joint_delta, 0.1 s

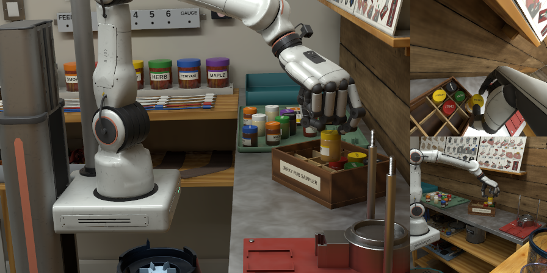R joints 28 -5 109 -25 42 15, 561 -273 145, 8 -1 -100, 72 -69 6, 19, tips 24 39 155, 24 94 157, 9 64 90, -14 61 80, -32 59 73. Torso joints 368. Base. Camera 410 -1591 509, -8 96 -26, 100 7 -4

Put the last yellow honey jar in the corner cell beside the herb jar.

R507512496502482503485t501521491i504479490m500500500r500500500l501500501 B500500500
